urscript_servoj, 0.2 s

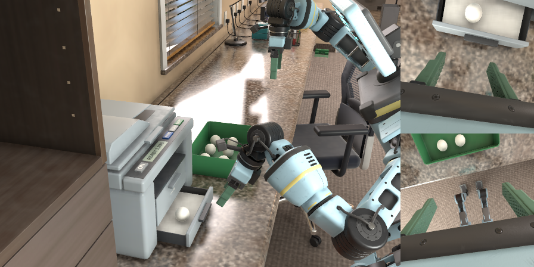R joints 161 14 -92 74 -57 105 -116, 496 -49 354, 0 0 -100, 0 -100 0, 110. L joints 79 61 -21 110 64 -98 27, 556 420 142, 47 0 -88, -1 -100 0, 70. Torso joints 299. Camera 340 1394 791, 25 -87 -43, -96 -28 0
servoj([2.8039, 0.2372, -1.6083, 1.2933, -0.9914, 1.8388, -2.0169]) # right
rq_move(0) # right
servoj([1.3767, 1.0688, -0.3626, 1.9182, 1.1140, -1.7044, 0.4677]) # left
rq_move(93) # left
set_torso([0.299])

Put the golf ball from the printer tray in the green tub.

servoj([2.8040, 0.2379, -1.6078, 1.2948, -0.9908, 1.8384, -2.0160]) # right
servoj([1.5021, 0.9374, -0.4570, 1.7289, 1.0102, -1.6952, 0.3852]) # left
